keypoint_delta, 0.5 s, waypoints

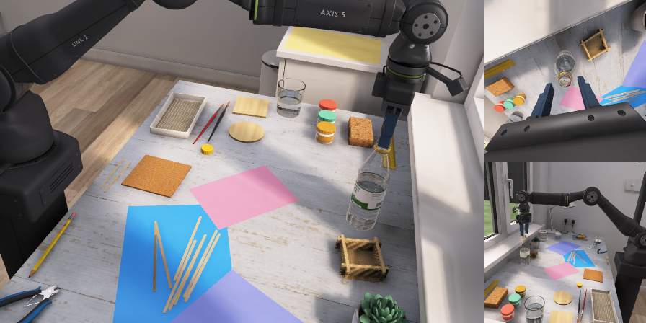R 306 460 733, 0 100 0, -34 0 -94, 48. Camera 693, 4 60 80, 100 -7 0

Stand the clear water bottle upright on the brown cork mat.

R501531500498500500497500500
